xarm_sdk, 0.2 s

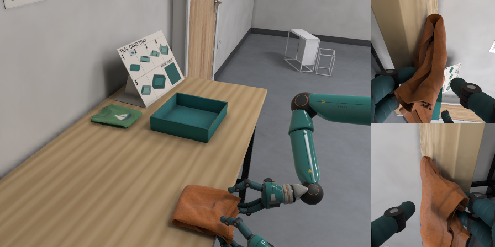R 542 -72 825, 96 24 -15, -15 -4 -99, 41, tips 0 -29 145, 12 29 147, -12 28 146. L 542 68 826, 86 -51 -6, 5 -3 100, 40, tips 0 29 146, 12 -28 147, -12 -28 147. Base. Camera 465 778 1548, 24 -84 -48, -96 -29 3
right.set_servo_cartesian([541.6, -71.7, 824.8, -98.7, -0.3, -75.7])
right.set_gripper_position(278)
right.move_thumb(0.0, -29.5, 145.5)
right.move_index(11.5, 29.4, 147.2)
right.move_middle(-11.5, 28.3, 146.4)
left.set_servo_cartesian([541.7, 68.3, 826.3, 93.6, 0.1, 59.1])
left.set_gripper_position(267)
left.move_thumb(0.0, 28.9, 145.8)
left.move_index(11.5, -27.7, 146.7)
left.move_middle(-11.5, -28.1, 146.5)
base.move(0.0, 0.0, 0.0)

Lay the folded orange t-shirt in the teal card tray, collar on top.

right.set_servo_cartesian([541.2, -70.7, 824.9, -98.3, -0.3, -75.6])
right.set_gripper_position(166)
right.move_thumb(0.0, -17.5, 142.5)
right.move_index(11.5, 19.4, 144.2)
right.move_middle(-11.5, 19.2, 144.4)
left.set_servo_cartesian([541.3, 69.2, 822.3, 93.8, 0.1, 59.2])
left.set_gripper_position(197)
left.move_thumb(0.0, 23.6, 145.8)
left.move_index(11.5, -23.2, 146.7)
left.move_middle(-11.5, -23.7, 146.5)
base.move(0.1, 0.0, 0.0)
